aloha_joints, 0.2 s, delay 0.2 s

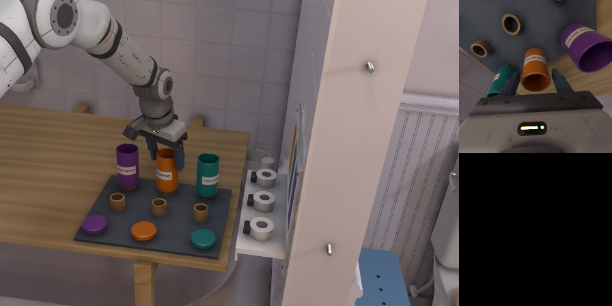R joints 6 57 74 -3 35 10, 769 -77 104, 24 -5 -97, 24 97 0, 68. Torso joints 582. Base. Camera -177 -507 735, 83 24 -50, 32 -95 7
[0.099, 0.999, 1.291, -0.052, 0.611, 0.178, 0.62, 0.582, 0.000, 0.000, 0.000]

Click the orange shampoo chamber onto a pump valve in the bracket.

[0.100, 1.030, 1.272, -0.053, 0.596, 0.178, 0.62, 0.582, 0.000, 0.000, 0.000]
